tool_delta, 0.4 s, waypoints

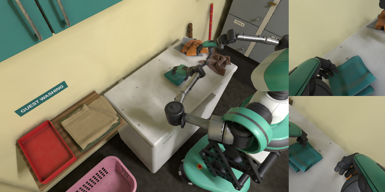R 365 905 938, -13 99 -6, -83 -8 56, 55, tips 15 12 124, 21 82 125, 4 82 125, -13 82 121, -28 84 109. L 214 989 842, -8 98 18, 65 18 -73, 70, tips 15 -4 125, 21 -89 126, 4 -89 125, -13 -90 122, -27 -89 109. Base. Camera 1906, -3 83 56, 100 4 0

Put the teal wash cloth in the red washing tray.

R500500500500500500499t500500500i500500500m500500500r500500500l500499500 L498509544500500500501t500500500i500500500m500500500r500500500l499497499 B500500500
